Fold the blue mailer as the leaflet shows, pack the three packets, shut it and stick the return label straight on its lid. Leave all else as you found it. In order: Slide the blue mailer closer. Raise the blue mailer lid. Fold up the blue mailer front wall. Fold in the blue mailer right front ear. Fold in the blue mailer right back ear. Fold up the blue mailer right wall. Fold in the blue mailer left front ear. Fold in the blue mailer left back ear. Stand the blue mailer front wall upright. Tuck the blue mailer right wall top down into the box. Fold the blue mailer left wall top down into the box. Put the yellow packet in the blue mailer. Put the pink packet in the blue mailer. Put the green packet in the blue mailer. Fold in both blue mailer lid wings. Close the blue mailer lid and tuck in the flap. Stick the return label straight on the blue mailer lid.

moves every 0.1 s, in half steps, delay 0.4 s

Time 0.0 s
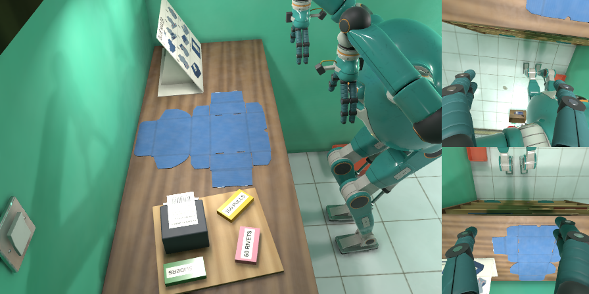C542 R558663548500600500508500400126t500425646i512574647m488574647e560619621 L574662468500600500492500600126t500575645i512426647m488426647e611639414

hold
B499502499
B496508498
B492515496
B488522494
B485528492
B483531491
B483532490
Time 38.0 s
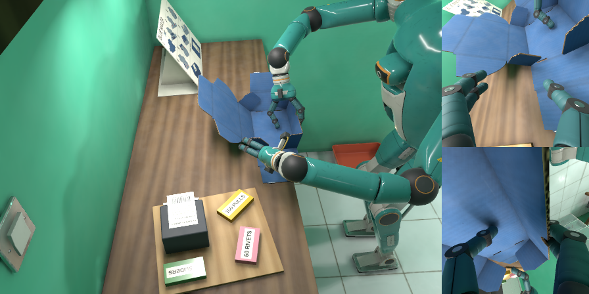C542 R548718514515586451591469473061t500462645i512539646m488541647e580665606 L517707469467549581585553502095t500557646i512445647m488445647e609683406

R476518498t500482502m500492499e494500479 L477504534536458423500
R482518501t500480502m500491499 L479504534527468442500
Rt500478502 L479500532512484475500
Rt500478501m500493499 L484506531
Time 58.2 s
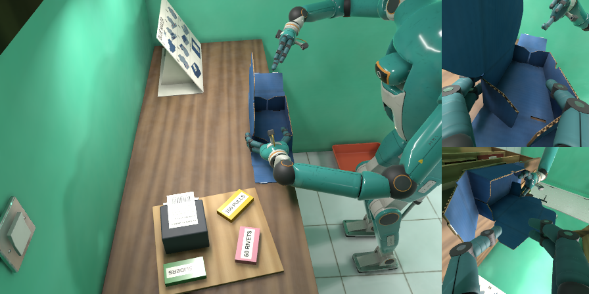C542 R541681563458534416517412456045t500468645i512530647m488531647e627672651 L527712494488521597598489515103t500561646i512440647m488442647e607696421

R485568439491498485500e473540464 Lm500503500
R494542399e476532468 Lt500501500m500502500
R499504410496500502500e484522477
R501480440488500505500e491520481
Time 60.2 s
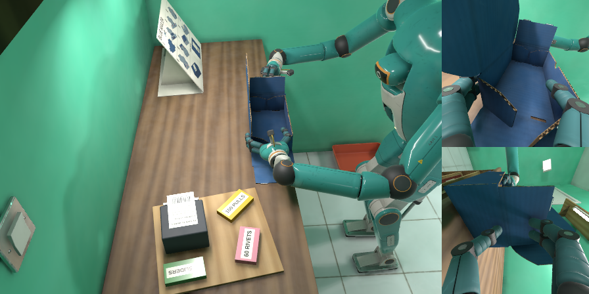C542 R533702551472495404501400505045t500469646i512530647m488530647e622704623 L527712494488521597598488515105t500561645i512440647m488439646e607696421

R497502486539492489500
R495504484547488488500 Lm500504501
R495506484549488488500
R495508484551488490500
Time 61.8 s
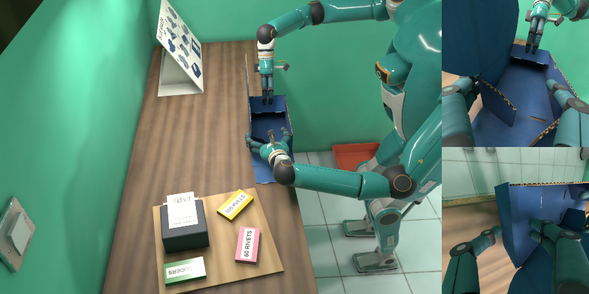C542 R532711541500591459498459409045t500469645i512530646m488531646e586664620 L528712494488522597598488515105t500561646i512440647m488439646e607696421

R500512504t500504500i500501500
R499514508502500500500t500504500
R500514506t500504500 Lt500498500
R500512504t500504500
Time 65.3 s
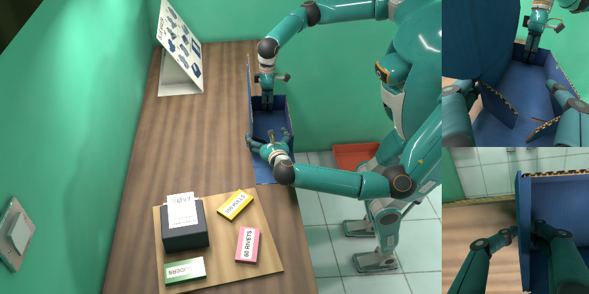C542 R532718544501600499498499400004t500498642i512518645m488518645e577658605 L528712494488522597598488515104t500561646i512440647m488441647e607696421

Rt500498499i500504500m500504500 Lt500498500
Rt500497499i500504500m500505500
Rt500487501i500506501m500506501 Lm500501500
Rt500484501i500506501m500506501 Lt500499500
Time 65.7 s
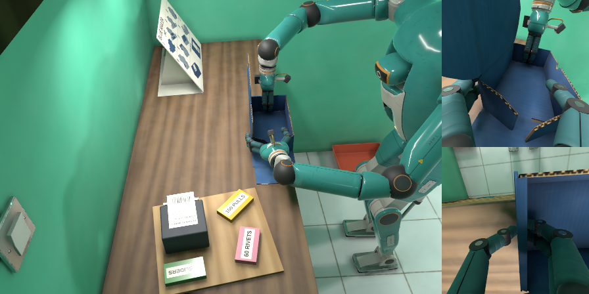C542 R532718544500600501498501400007t500495643i512519645m488519645e577658603 L528712494488522597598488515104t500561646i512440647m488441647e608696421

Rt500486502i500506501m500506501
Rt500494501i500505501m500504501
Rt500499501i500503501m500503501
hold
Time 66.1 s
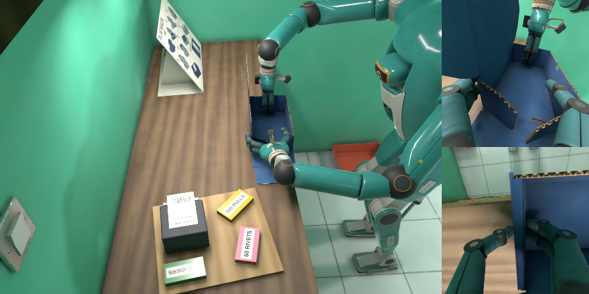C542 R533718543500600501499501400021t500487643i512525645m488525646e577658603 L528712494488522597598488515103t500560645i512440647m488440647e607696421

Ri500500501m500500501
hold
Ri500498500m500498500
Rm500497500 Lt500499501
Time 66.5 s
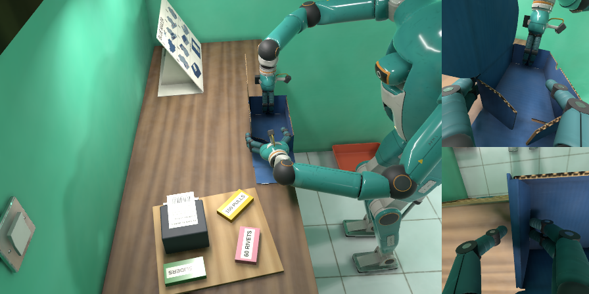C542 R533718543500600501499501400036t500478645i512531647m488531647e577657603 L528712494488522597598488515104t500561645i512440647m488440646e607696421

Ri500497499m500497499
Rm500497499 Lt500499501
Ri500497500m500497499
Ri500497500m500497499 Lt500499500
Ri500497500
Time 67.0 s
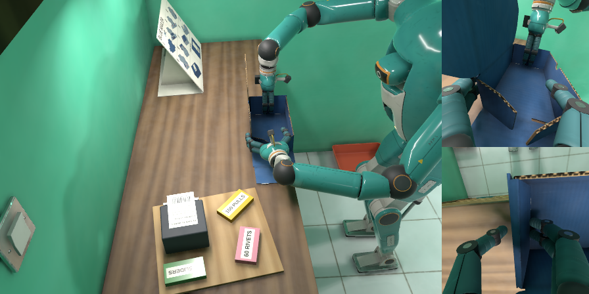C542 R532718543500600501498501400035t500478645i512531647m488530647e577658603 L528712494488522597598488515104t500561646i512440647m488440646e607696421

Ri500497500m500497500 Lm500502501
hold
Lt500498500
hold
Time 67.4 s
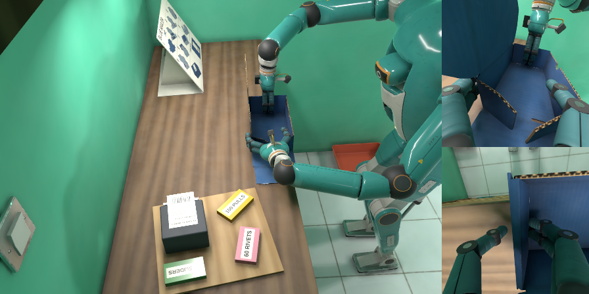C542 R533718543500600501498501400034t500478645i512529647m488529647e577658603 L528712494488522597598488515105t500562646i512440647m488440646e607696421

Ri500498499
hold
Lt500499501
Ri500499499m500499499
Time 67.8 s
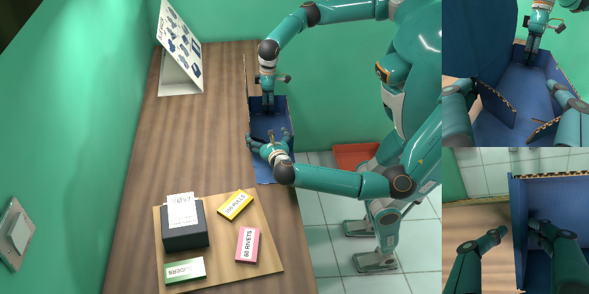C542 R533718543500600501498501400033t500478645i512528647m488528647e577658603 L528712494488522597598488515105t500561645i512440647m488439647e607696421

hold
Lm500503500
hold
Ri500499500m500499500
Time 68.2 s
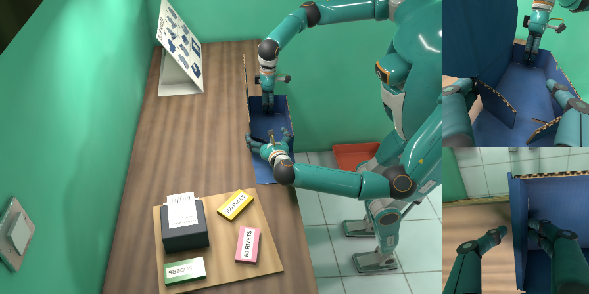C542 R533718543500600501499501400032t500478645i512527647m488527647e577658603 L528712494488522597598488515104t500561645i512440647m488439647e607696421

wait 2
Rm500499500
Ri500500501
hold
Lm500504500
Ri500499500m500499500 Lt500498500
hold
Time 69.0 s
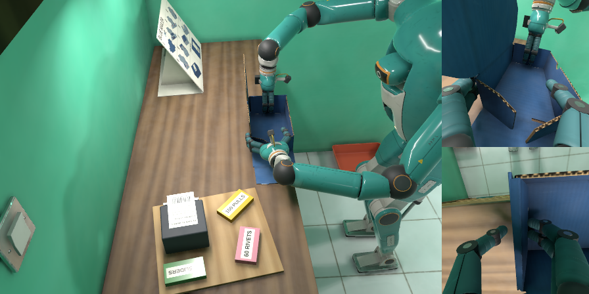C542 R532718543500600501498501400033t500478645i512528646m488528646e577658603 L528712494488522597598488515105t500562646i512440647m488440647e607696421

hold
hold
Ri500499499 Lm500503501
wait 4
Lt500499501m500504501
hold
hold
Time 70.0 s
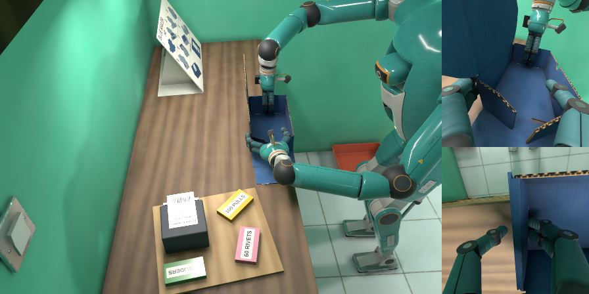C542 R532718543500600501498501400033t500478645i512528646m488528647e577658603 L528712494488522597598488515104t500561645i512440647m488440647e607696421

hold
hold
hold
Ri500498500
hold
Lt500498500
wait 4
Ri500499500
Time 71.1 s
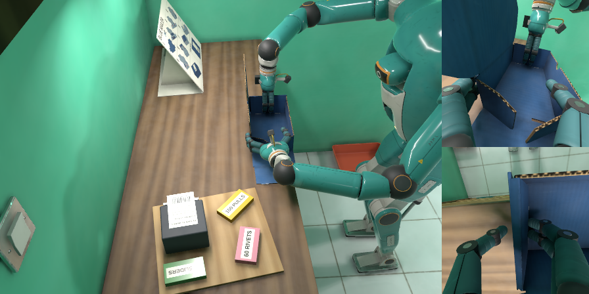C542 R533718543500600501498501400033t500478645i512528647m488528647e577658603 L528712494488522597598488515104t500561646i512440647m488440647e607696421

hold
Lm500504500
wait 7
Rm500498501 Lm500504501
Lt500499501
Rm500498500
hold
Lt500498501
hold
hold
hold
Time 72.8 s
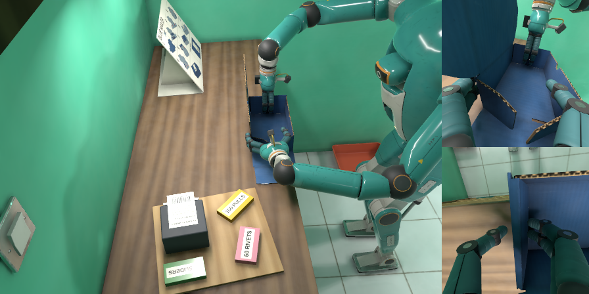C542 R532718543500600501498501400033t500478645i512528647m488528647e577658603 L528712494488522597598488515105t500562646i512440647m488440647e607696421

Rm500499499 Lt500497500
hold
hold
hold
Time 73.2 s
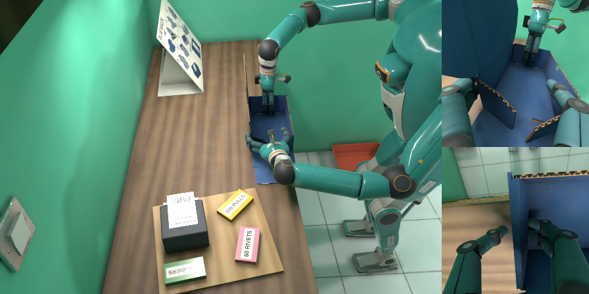C542 R533718543500600501499501400033t500478645i512528647m488528647e577658603 L528712494488522597598488515105t500562646i512440647m488440647e607696421

hold
hold
hold
Lt500499501
hold
hold
Ri500499499 Lt500499500
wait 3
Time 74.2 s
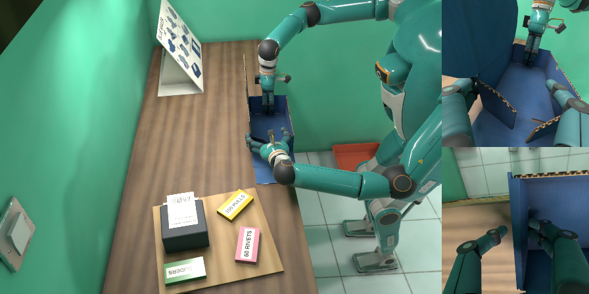C542 R532718543500600501498501400033t500478645i512528647m488528646e577658603 L528712494488522597598488515104t500561646i512440647m488440647e607696421

hold
Ri500499500
hold
hold
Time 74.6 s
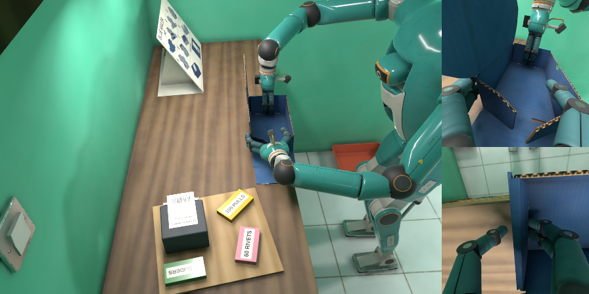C542 R532718543500600501499501400033t500478645i512528646m488528646e577658603 L528712494488522597598488515104t500561645i512440647m488440647e607696421

Rm500499500
Lt500498501
Ri500499500
Ri500499501
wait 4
Lt500498500
hold
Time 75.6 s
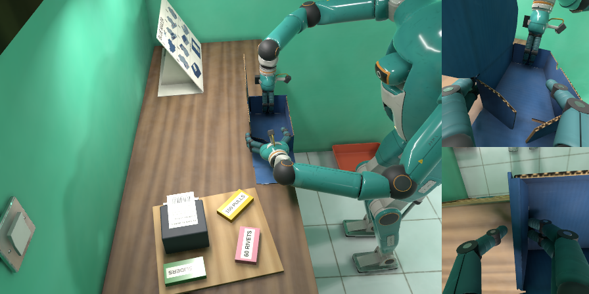C542 R533718543500600501498501400033t500478645i512528647m488528647e577658603 L528712494488522597598488515104t500561646i512440647m488440647e607696421

hold
hold
Ri500499499
hold
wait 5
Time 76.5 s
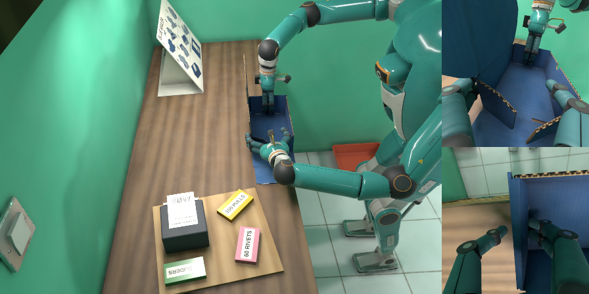C542 R532718543500600501498501400033t500478645i512528646m488528647e577658603 L528712494488522597598488515104t500561645i512440647m488440647e607696421

hold
hold
Lt500499501
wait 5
Ri500499500
hold
Lt500497500
hold
hold
hold
Lm500503501
Rt500501500 Lt500499501
R498502500t500504500i500500501m500499500
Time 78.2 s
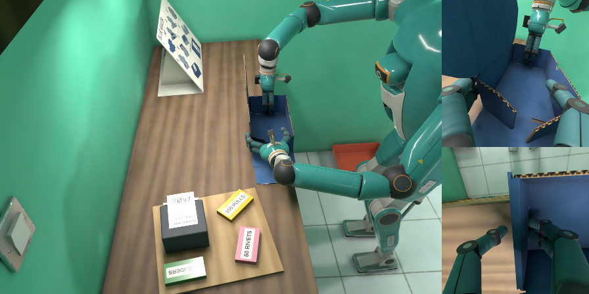C542 R532718543500600501498501400033t500478645i512528646m488528647e577658603 L528712494488522597598488515104t500561645i512440647m488440647e608696421

R496502496i500501500m500500501 Lm500504500
R496502494t500504500i500500499m500500501
R496502496498500500500t500504501i500500499m500499500 Lt500499500
R496502498t500504500m500499499
R496502500496500500500t500504500i500501500
R498500502494500502500t500503500m500498500
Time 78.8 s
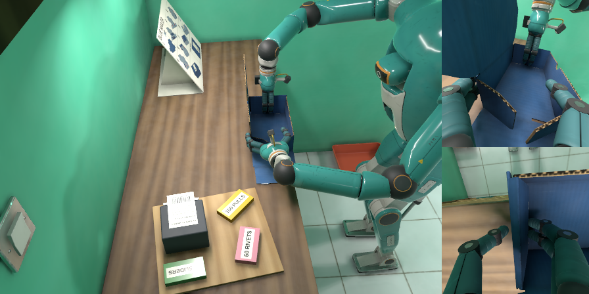C542 R532718543500600501498501400031t500481645i512529647m488528647e576658603 L528712494488522597598488515104t500561646i512440647m488440647e608696421

R498500504492500501500t500507497i500494499m500492498
R498500502490500499500t500516492i500486497m500484496
R498500502488500499500t500524486i500478494m500477493 Lt500498501
R500498502486500501500
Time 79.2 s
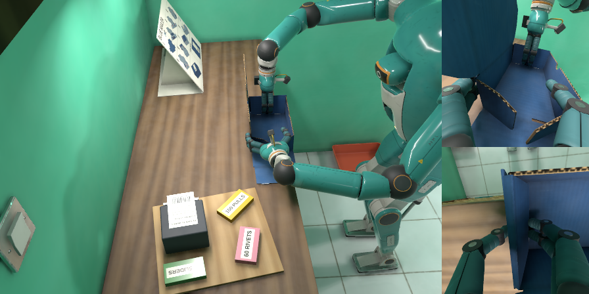C542 R532718542500600499499499400027t500485645i512529646m488529647e576658603 L528712494488522597598488515105t500561645i512440647m488440646e608696421

R500498498486500501500t500520489i500487496m500485495
R500498496486500501500t500518491 Lm500503501
R500498496484498501500i500488496
R500498496488498499500i500487496m500485495
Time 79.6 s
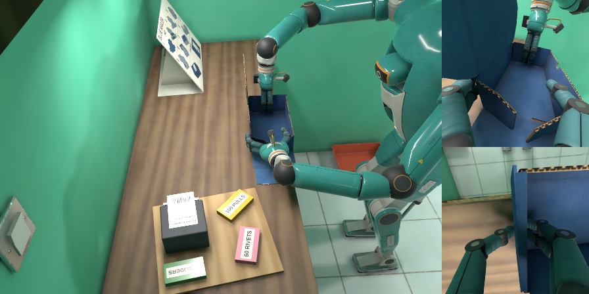C542 R531718543500600492498492400007t500494641i512518644m488518644e578659606 L528712494488522597598488515104t500561645i512440647m488440646e608696421

Ri500486495m500484494
Lt500497500
hold
hold
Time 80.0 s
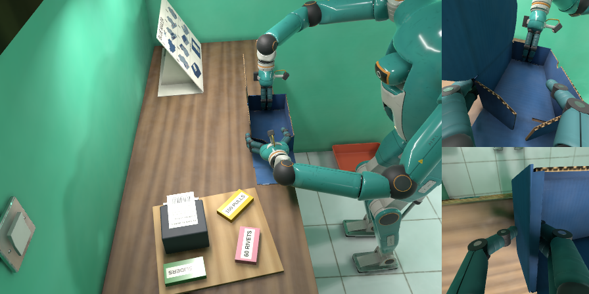C542 R531718543499598482499482402003t500497641i512517644m488517645e580661611 L528712494488522597598488515105t500562646i512440647m488440646e608696421

R500500494508500501500
R500504494518500499500
R500506494524498500500 L496506494497496488500t500499501
R500506494526498500500 L489492485491490465500
R498502496520498500500t500519490i500484494m500482493 L487476467487480459500
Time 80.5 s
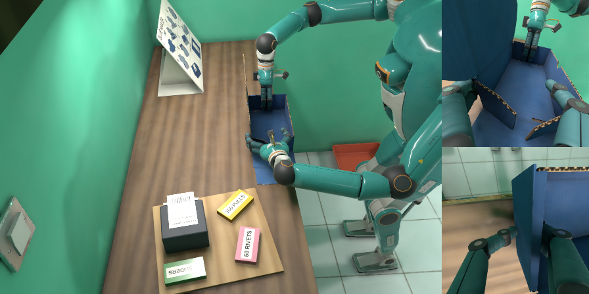C542 R531718544500598480499480402003t500497642i512517645m488517645e581661612 L528712494488522597598488515103t500560645i512440647m488440647e608696421

R500500498510500499500 L494470449485474465500t500499500i500502500
R502502500 L528470456484476479500t500491499i500510500m500508499
L570468481485480491500t500490499i500512500m500510499e565466415
R498502500500498500500t500520488i500483493 L580470498488486495500t500491500i500512500m500511500
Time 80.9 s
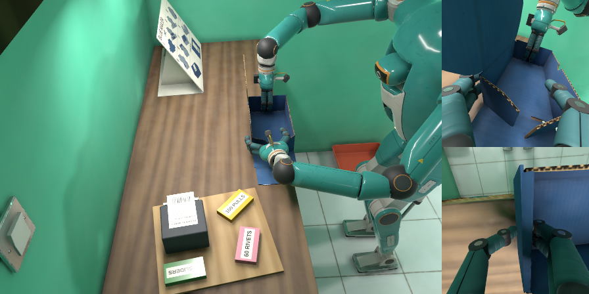C542 R531719543500600496500496400004t500497642i512517645m488517645e577659605 L527712493488527595595476519102t500559646i512440647m488442647e606694419

R492502499500494500500 L558472505t500494500i500512500m500512500
R484502499500488500500 L535470513495506514500t500495500i500512500m500512500
R480502498500486500500 L524464520489516539500t500495500i500512500m500512500
R480500498500486500500 L522462530481524563500t500493500i500512500m500511500
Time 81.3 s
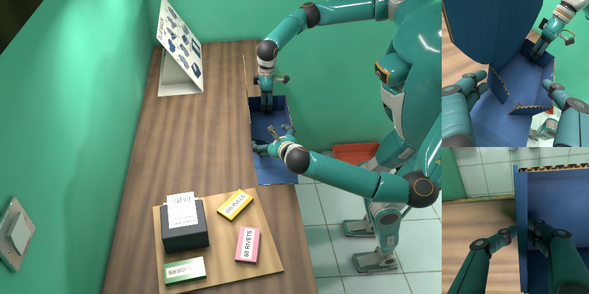C542 R531719543500600500500500400003t500497643i512517645m488517645e577658603 L532705485477542588584463539088t500553645i512447647m488449647e614685404

R484500497500486500500 L521462540476528574500t500492500i500505500m500505500
R490502499502490500500 L520464550476530578500t500490500i500505500m500505500
L520468558476530578500t500498500
R498502500 L517476562474528578500t500490498i500511498m500511498
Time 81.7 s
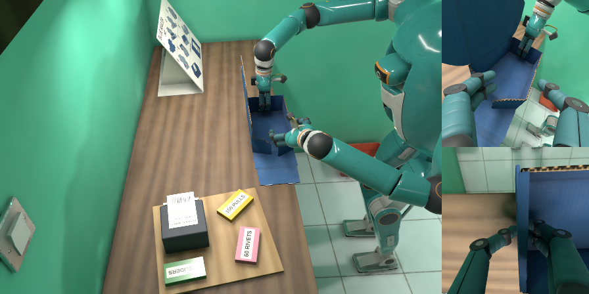C542 R528719543500600500507500400003t500497643i512517645m488517645e576658601 L542698487474544586589477539068t500546646i512461647m488462647e620681397

L517482566474528578500t500495500i500502500m500501500
L515486567476530580500
L513492567476530578500
L511498567476528578500
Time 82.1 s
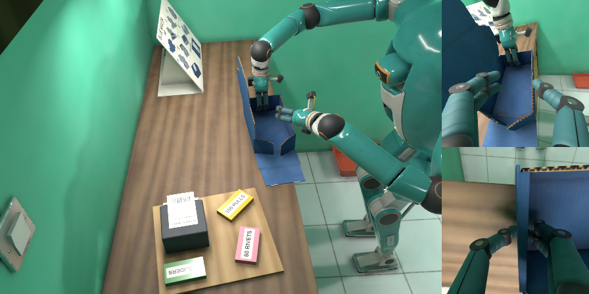C542 R526719543500600501514500401003t500497643i512517645m488517645e575657599 L546690497467542584591537517052t500537646i512468647m488469647e619682398

L509504565474528580500i500499500
L509508563474530580500
L507512561476530578500
L504518556476528578500
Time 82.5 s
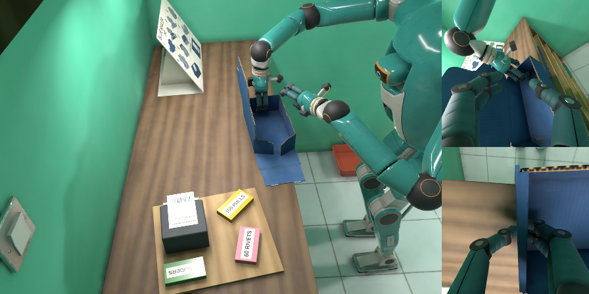C542 R526719543500600501514501401003t500497643i512517645m488517645e575657599 L549687512462537585554583488044t500532645i512471647m488471647e614685404

L502522552474528580500
L502524546474528580500
L499528542474528578500
L493528538479524565500
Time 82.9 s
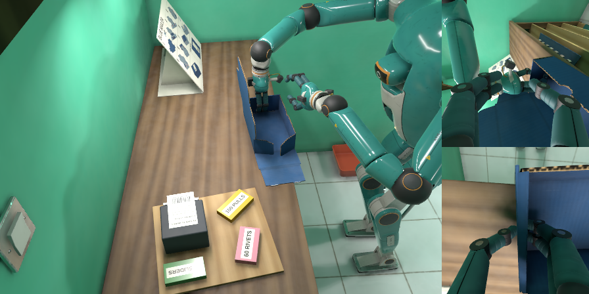C542 R526719543500600501514501401003t500497643i512517645m488517645e575657599 L551688526461529588493594466045t500532646i512470647m488470647e608686410

L487522535487514539500
L483516535495506518500
L481514535
L484510525
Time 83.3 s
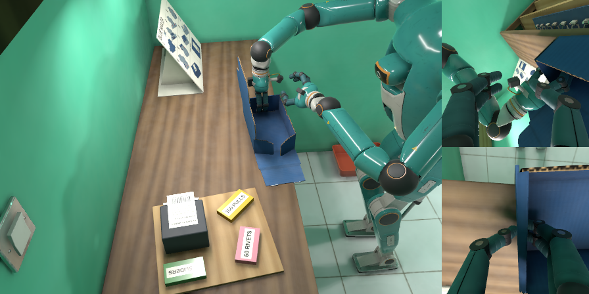C542 R526719543500600501514501401003t500497643i512517645m488517645e575658599 L551693537465524591435563458045t500532646i512470647m488470647e601682414

hold
Rt500519488i500482492
L500502498
hold
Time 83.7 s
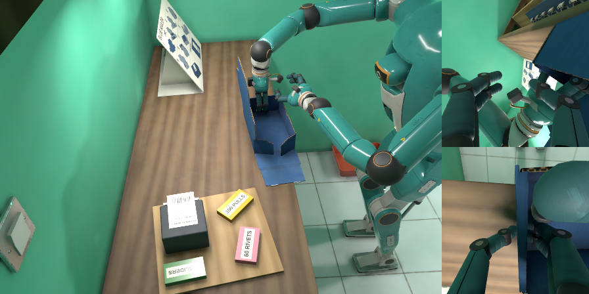C542 R526719543500600501514501401003t500497643i512517645m488517645e575658599 L548697544467522592421547460045t500532646i512470647m488470647e595680421

L498508498
L496520496500502500500
L496524496
L498516498
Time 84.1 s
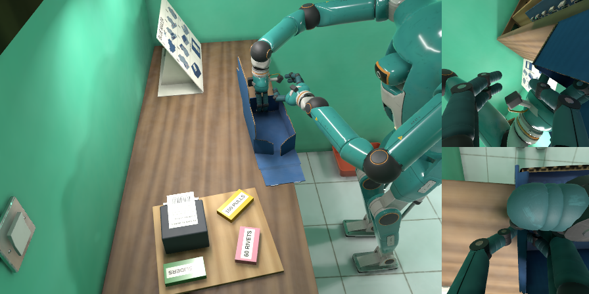C542 R526719543500600501514501401003t500497643i512517645m488517645e575658599 L547698546467522592421547460045t500532646i512470647m488470647e594680422

L500512500
L500514500
L502514500
hold
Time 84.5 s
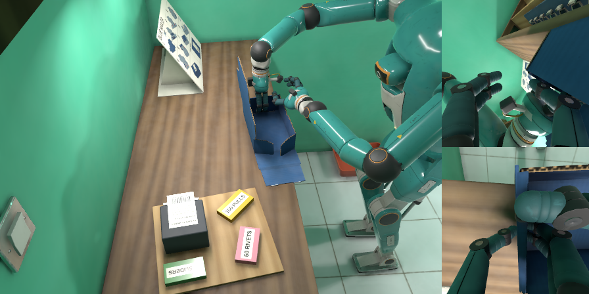C542 R526719543500600501514501401003t500497643i512517645m488517645e575658599 L547701545468522592421547461045t500531646i512470647m488470647e593679422

L502512500t500504501
hold
Lt500505501
L504514500
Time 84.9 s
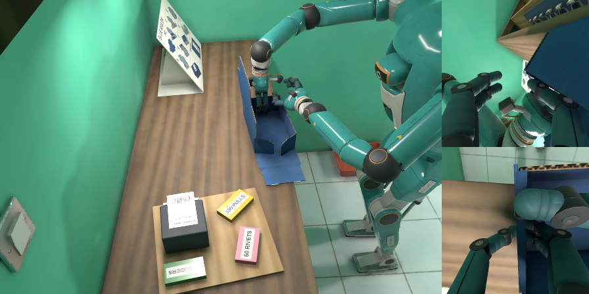C542 R526719543500600501514501401003t500497643i512517645m488517645e575658599 L546702545468521592420546461042t500529645i512470647m488470647e594680422

L504516500t500506501
Rt500510495i500490496m500491497
R500498498t500501500i500499500m500499500 Lt500507501
R500498496t500499500i500501500m500501500
R500498496t500498500i500503500m500503500 Lt500507501
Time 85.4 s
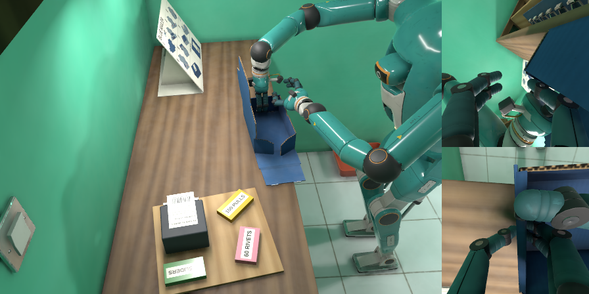C542 R526719543500600501514501401003t500497643i512517645m488517645e575658599 L546702545467521592420546461042t500529645i512470647m488470647e594680422

R500498496t500497499i500504500m500504500 Lt500507501
R500498496t500490499i500507500m500506500 L502516500t500507501
Rt500485500i500508501m500507500 L506502498t500507501
R500500498t500485500i500507501m500507500 L512474497
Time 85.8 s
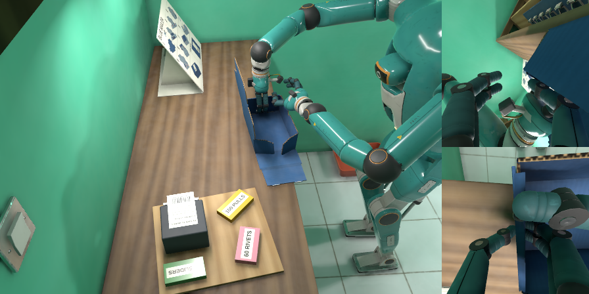C542 R526719542500600501514501401007t500494644i512518645m488518646e575658598 L546702545467521592420546461043t500530645i512470647m488470647e594680422

Rt500492501i500504501m500506501 L515458487t500506501
Rt500498501i500501501 L516458471t500499500
R500500500t500501501 L512478469t500496499
Rt500498500i500501500m500496500 L505492484t500495499
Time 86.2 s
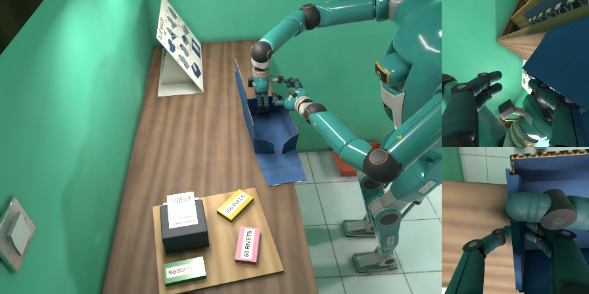C542 R526719541500600501514501401023t500485644i512525645m488524646e575658598 L547702545468522592420546461045t500532645i512470647m488470647e594680422

Rt500498500m500495500
Rm500495500 Lt500498500
Rt500509498i500493499m500494499
Rt500520493i500484496m500487496
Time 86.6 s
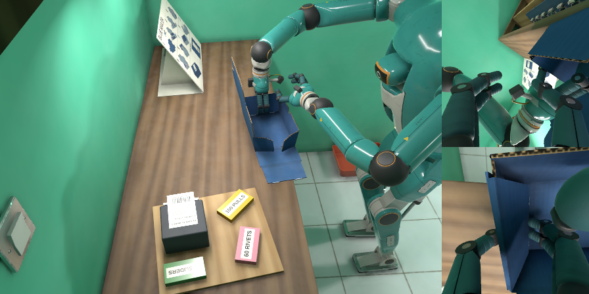C542 R526719541500600501514501401036t500477645i512529647m488530647e575658598 L550695540468522592421547461049t500535646i512470647m488470647e596677416

Rt500529487i500477493m500479492
Rt500523489m500480493
Rt500519492i500482494m500480493
Rt500515494i500484495m500483494
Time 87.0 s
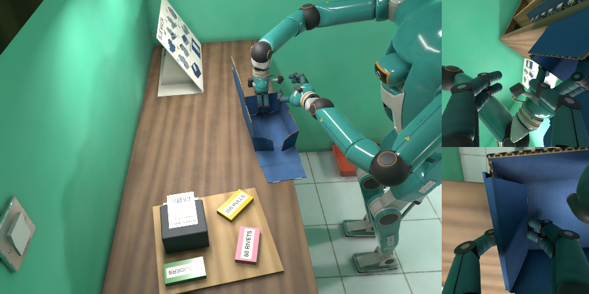C542 R526719541500600501514501401035t500475645i512529646m488526647e575658598 L550695540468522592421547461045t500532645i512470647m488470647e596676416

Rt500512496i500488497m500488497
Rt500509498i500491498m500491498
Rt500508498i500492498
Rt500506498i500492498m500492498
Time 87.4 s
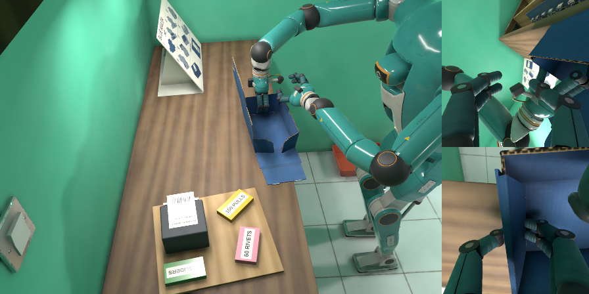C542 R526719541500600501514501401019t500485642i512522645m488522645e575658598 L550695540468522592421547461045t500532645i512470647m488470647e596676416

R500500502t500506498i500493498
Rt500505498i500494498m500493498
Rm500494498
Rt500505498i500495498
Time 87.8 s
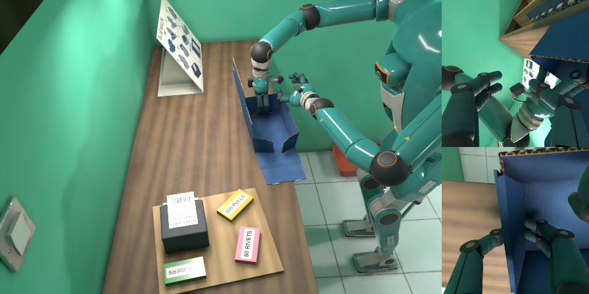C542 R526719541500600501514501401021t500484644i512522646m488522646e575658598 L550695540468522592421547461045t500532645i512470647m488470647e596676416

Rt500506498i500494498m500493498
R500500502i500494499
Rt500506499
Rm500494499
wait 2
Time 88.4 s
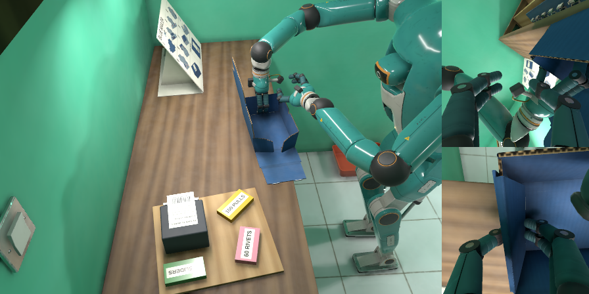C542 R526719541500600501514501401022t500483644i512522646m488522646e575658598 L550695540468522592421547461045t500532645i512470647m488470647e596676416

Rt500508497i500493498m500493498
hold
hold
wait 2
R500498500t500507498
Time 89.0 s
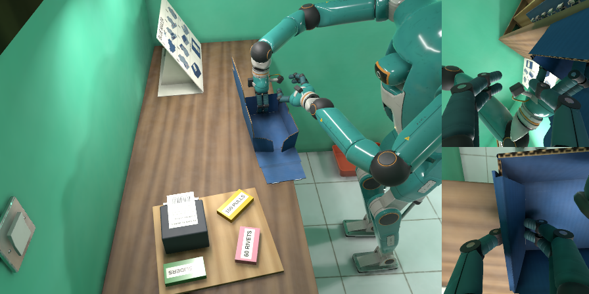C542 R526719542500600501514501401022t500483645i512521646m488522646e575658598 L550695540468522592421547461045t500532645i512470647m488470647e596676416

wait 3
R500500500494500500500t500509497i500492498m500492498
R500500502488500499500t500514494i500488496m500488496
R500500504484500499500t500515494i500487496m500487496
R500498502484500499500t500515494i500487495m500487496
